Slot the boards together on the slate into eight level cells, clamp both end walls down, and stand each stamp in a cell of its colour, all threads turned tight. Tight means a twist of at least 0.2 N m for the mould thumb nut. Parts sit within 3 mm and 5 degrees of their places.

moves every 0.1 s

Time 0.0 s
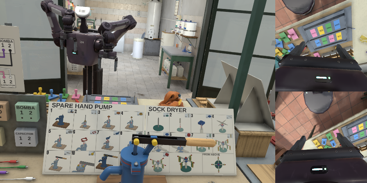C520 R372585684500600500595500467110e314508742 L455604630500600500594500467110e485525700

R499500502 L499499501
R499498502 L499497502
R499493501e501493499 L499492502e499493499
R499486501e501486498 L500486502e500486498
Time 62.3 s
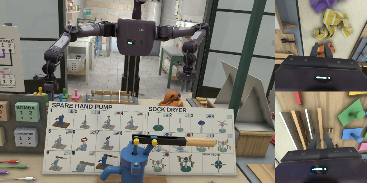C520 R376649573500600500490500599029e389548641 L589623602499600500400499491021e618526665

L500499501
hold
R501505502
R501516502 L500500501
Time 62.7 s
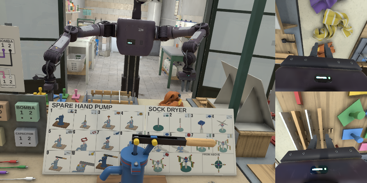C520 R376649573500600500490501600029e390549641 L589623601500600499400500491021e618526665

R501523502 L500500501501500500500
R500523502
R500516502500500501471
R501506502
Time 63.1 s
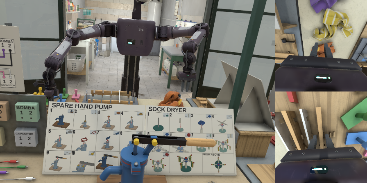C520 R376659574500600500490500599029e393554638 L589623601500600500400500491021e618526664

hold
hold
hold
hold
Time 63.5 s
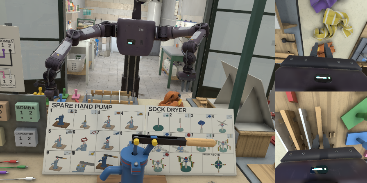C520 R376660574500600500490500600012e393554638 L589623602500600500400500491021e618526664

R501491501
R500476502
R502459503
R505446504
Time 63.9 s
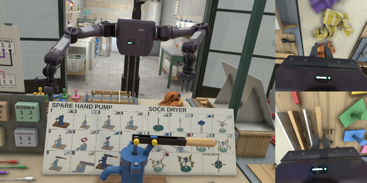C520 R376651574499600499490500599011e389549641 L588623601500600500400500491021e618526664

R518450509500495499500e485474511
R538469517501485499500e488481512
R552486523501479500500e490490510
R558494524500478500500e494496507
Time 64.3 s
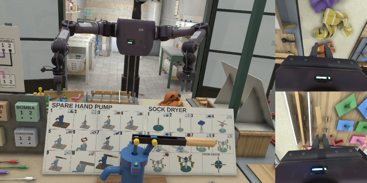C520 R391636579500600499471500596011e382540649 L588623602500600500400500491021e618526664

R559498525500478500500e499498501 Le498499497
R559499525501478499500
R559499525501478499500
R559499525500478500500
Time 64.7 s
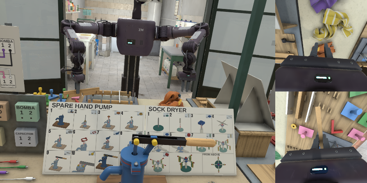C520 R417635588500600500441500581011e382540649 L589623601500600500400500491021e618526664

R558499525500478500500
R558499525500478499500e519498480 Le498499497
R558499525501478499500e525496476
R558498524500478500500
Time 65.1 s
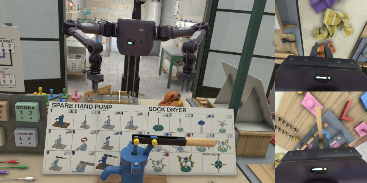C520 R443636598500600500417500556011e389539640 L589623601500600500400500491021e618525664

R558498524500478500500
R558499525500479499500
R558499525501478499500
R557499525500478500500
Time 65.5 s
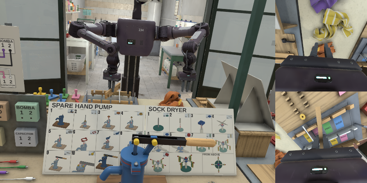C520 R470635607500600500403500525011e404540629 L589623601500600500400500491021e618525664

R557500524500478500500e552500478
R556501524500478500500
R545506520500482499500
R527515513500490499500
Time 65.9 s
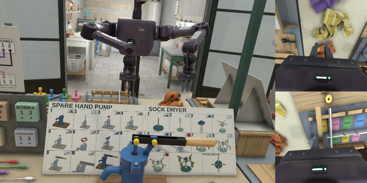C520 R494637616499600500400499494011e426541620 L589624601500600500400500491021e618525664

R510516505500496499500
R501508502
hold
hold
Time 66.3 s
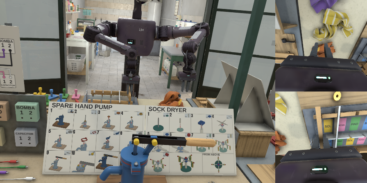C520 R497641617500600500401500490011e429544619 L589623601500600500400500491021e618525664

hold
hold
L499499501
R497499500
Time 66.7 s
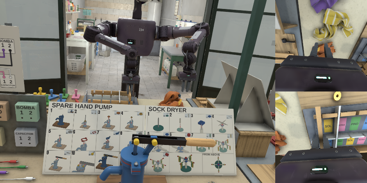C520 R497641617500600500400500490011e429544619 L589623601500600500400500491021e618525664

hold
hold
hold
hold
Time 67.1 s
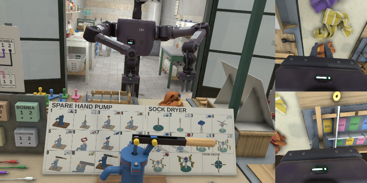C520 R497641617500600500400500490011e429544619 L589623601500600500400500491021e618525664

R500504501
R500509501
R499513501
R498514501
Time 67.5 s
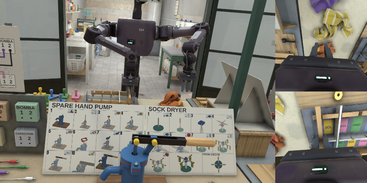C520 R497645617500600500400500490011e430546619 L589623601500600500400500491021e618525664

R498513501
R499510501
R499510501
R499511501
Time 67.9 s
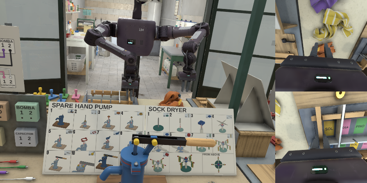C520 R497651617500600500400500490011e430549619 L589623601500600500400500491021e618525664

R499511501
R499510501
R499505501499500500500
hold
hold
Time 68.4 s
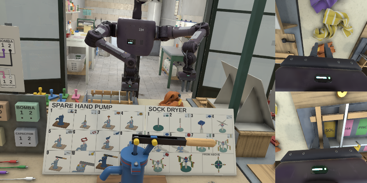C520 R497654617500600500400500490011e431551620 L589623601500600500400500491021e618525664

R499502501500500500516
hold
hold
hold
hold
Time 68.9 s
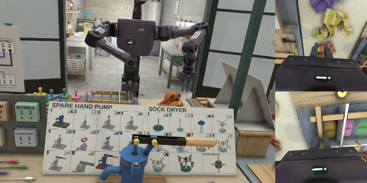C520 R497654617500600500400500490021e431551620 L589623601500600500400500491021e617525664

hold
R498497501
R498488502
R499477501
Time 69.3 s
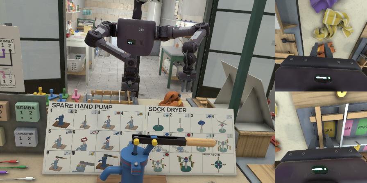C520 R497653617500600500400500490027e431550619 L589623601500600500400500491021e618525664

R500466501e499478498
R499461501e496477499
R499467501e497482500 Le499503497
R499477501e500483500 Le499504498
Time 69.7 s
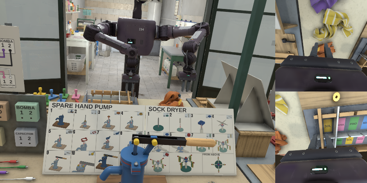C520 R497638617500600499400500490027e429541619 L589623601500600500400500491021e618525664

R499488501e503488500
Re503496500
hold
hold
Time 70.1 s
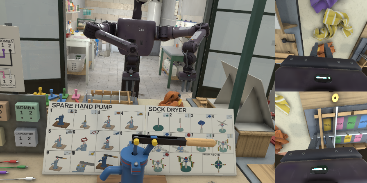C520 R497635617500600500400500490027e429538619 L589623601500600500400500491021e618525664

hold
hold
B500497500
B502488500
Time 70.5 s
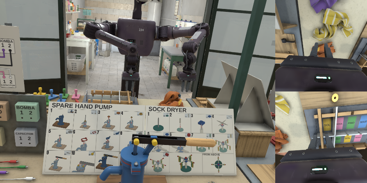C520 R497635617500600500400500490027e428538619 L589623601500600500400500491021e617526664

B505476501
B507463501
B509453501
B510446501
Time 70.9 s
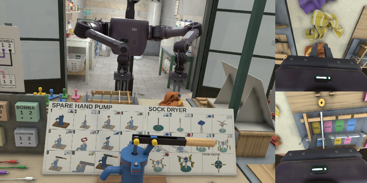C520 R479635612500600500401500490027e413538615 L571623597500600500400500491021e602525659

B511441502
R501499502 B511439502
B511441502
B510445502
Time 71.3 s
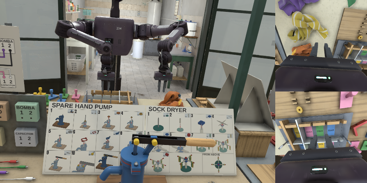C520 R454635605500600500401500489027e389538607 L546623590500600500400500490021e577526653

B509451502
B507460501
B505471501
B503484500
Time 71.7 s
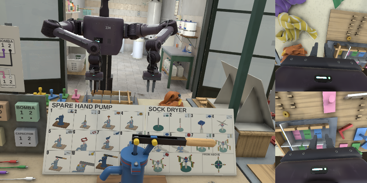C520 R437635600500600500401500489027e371538602 L529623586500600500401500490021e560525649

hold
R504499502499500501500
hold
hold
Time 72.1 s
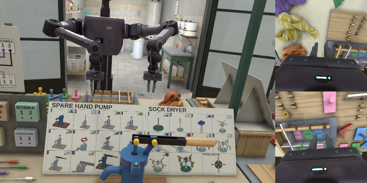C520 R439635601499600499401499489027e371538601 L532624586499600500401499490021e559526649

hold
hold
hold
hold
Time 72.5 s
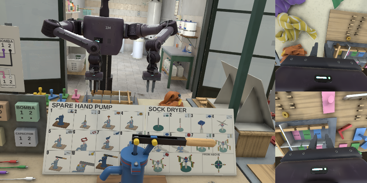C520 R438635600500600499401500489027e370538602 L530623586500600500401500490021e558525648

hold
R491501492500507500496
R480503481500515500500
R469505471500522499500
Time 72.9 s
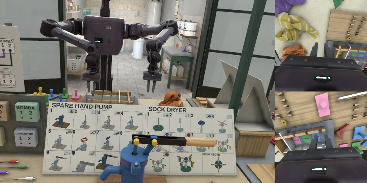C520 R433636595499600499400500504023e367539602 L531623586500600500401500490021e558526649

R463506464500527499500
R461506461500530500500
R462506462500531500500 L499499501
R462505462500531500500
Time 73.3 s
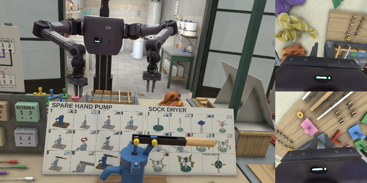C520 R415639578500600500413500549023e354541606 L530623586500600500401500490021e558526648

R462505461500530500500
R462506461499530500500e492504503
R461506461499530500500e496503501
R461505460500530500500
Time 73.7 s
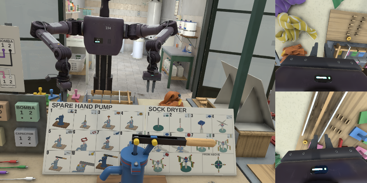C520 R398642560500600500444500583023e349543609 L530623586500600500401500490021e558526649

R462506461500531500500
R463507462499531500500
R466508465499529500500
R476511476500520500500
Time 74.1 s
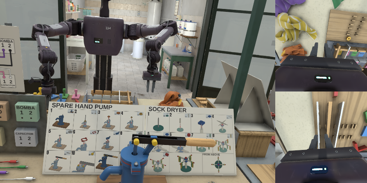C520 R381646545500600500486500599023e352547608 L530623586500600500401500490021e559526649

R486514488500509501500
R495509496499502501500
R499502500
R500498501499500500500
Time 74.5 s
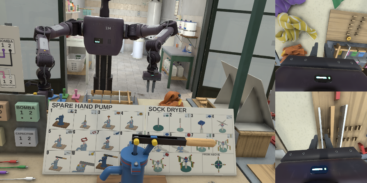C520 R379649542500600500490500600023e355550607 L530623586500600500401500490021e559526649

hold
R499501502
R499511502
R500521502
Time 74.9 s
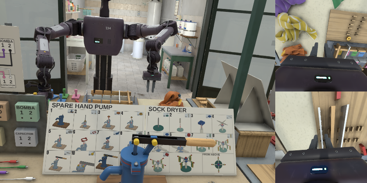C520 R379652542500600500490500600023e355551607 L530623586500600500401500490021e559526649

R501525502
R500521502500500500477
R499512503
hold
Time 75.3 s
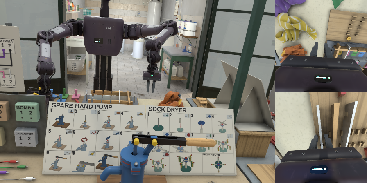C520 R379660543500600500490500600023e359556606 L530623586500600500401500490021e559526649

hold
hold
R500499501
hold
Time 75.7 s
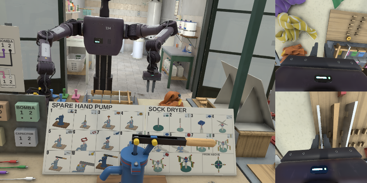C520 R380660542500600500490500600008e359556606 L530623586500600500401500490021e559526649

hold
hold
hold
R499497502
R499484502
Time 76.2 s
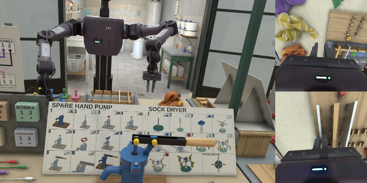C520 R379659543499600500490500600005e359556606 L530623586500600500401500490021e559526649

R500468502
R501453504e490474499
R505447508500499499500
R520459520500490499500
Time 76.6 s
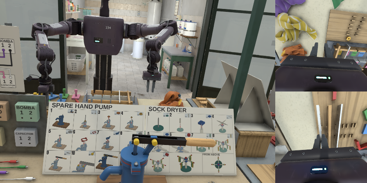C520 R382639544500600499488501599005e351545608 L530623586500600500401500490021e559525649

R535478533501480500500e497482501
R543491540501475501500e505485497
R546497542500475500500e507491497
R547499543500475499500
